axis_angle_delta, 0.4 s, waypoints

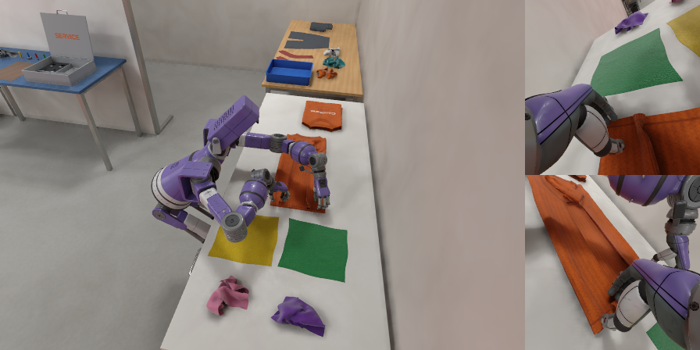R 452 -80 837, 0 0 -100, 85 53 0, 35, tips 15 22 124, 21 72 125, 4 72 125, -12 73 122. L 656 -82 838, 0 0 -100, -39 92 0, 35, tips 15 -22 124, 21 -71 126, 4 -72 125, -13 -72 122. Base. Camera 514 -1187 1956, -10 75 -66, 99 14 2

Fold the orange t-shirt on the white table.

right position: -0.2 0.0 -1.5; gripper: 3.5; thumb: 0.0 0.0 0.0; index: 0.0 0.0 0.0; middle: 0.0 0.0 0.0; ring: 0.0 0.0 0.0
left position: 0.2 -0.1 -1.6; thumb: 0.0 0.0 0.0; middle: 0.0 0.0 0.0; ring: 0.0 0.0 -0.1
